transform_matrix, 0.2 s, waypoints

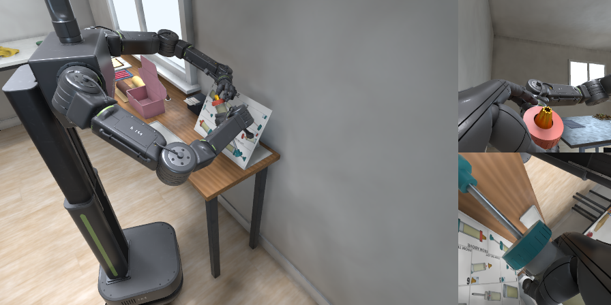R 529 -41 1128, 46 82 -34, -84 28 -47, 0, tips 13 31 101, 17 47 103, 4 35 98, -10 41 101, -23 54 91. L 498 -24 1214, -54 -70 -46, -42 70 -58, 67, tips 13 1 104, 20 -79 105, 5 -79 105, -8 -33 53, -18 -34 48. Base. Camera 283 -918 1725, 21 74 -64, 96 -27 0
right matrix: 0.290 -0.838 0.462 0.529 -0.501 0.278 0.819 -0.041 -0.815 -0.470 -0.339 1.128; gripper: 0.000; thumb: 0.013 0.031 0.101; index: 0.017 0.047 0.103; middle: 0.004 0.035 0.098; ring: -0.010 0.041 0.101; little: -0.023 0.054 0.091
left matrix: -0.728 -0.417 -0.545 0.498 0.124 0.701 -0.702 -0.024 0.675 -0.579 -0.458 1.214; gripper: 0.067; thumb: 0.013 0.001 0.104; index: 0.020 -0.079 0.105; middle: 0.005 -0.079 0.105; ring: -0.008 -0.033 0.053; little: -0.018 -0.034 0.048
base: 0.000 0.000 0.000

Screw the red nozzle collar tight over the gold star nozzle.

right matrix: 0.298 -0.834 0.465 0.529 -0.540 0.255 0.802 -0.038 -0.788 -0.490 -0.374 1.126; thumb: 0.012 0.051 0.093; index: 0.017 0.038 0.101; middle: 0.004 0.032 0.096; ring: -0.010 0.040 0.101; little: -0.023 0.053 0.091
left matrix: -0.815 -0.385 -0.433 0.496 0.067 0.680 -0.730 -0.019 0.576 -0.624 -0.528 1.212; thumb: 0.012 0.000 0.104; ring: -0.008 -0.033 0.054
